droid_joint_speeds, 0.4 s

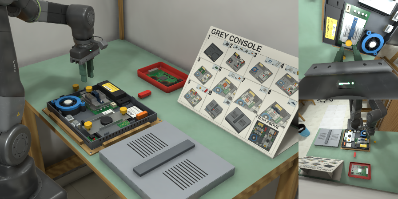R joints -24 18 94 0 68 100, 452 105 96, 0 0 -100, -97 -25 0, 28. Torso joints 300. Base. Camera -286 -892 734, 63 58 -52, 68 -73 0

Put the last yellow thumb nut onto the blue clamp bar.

[-0.13, 0.04, -0.07, 0.00, 0.03, -1.58, 0.64, 0.000, 0.000, 0.000, 0.000]
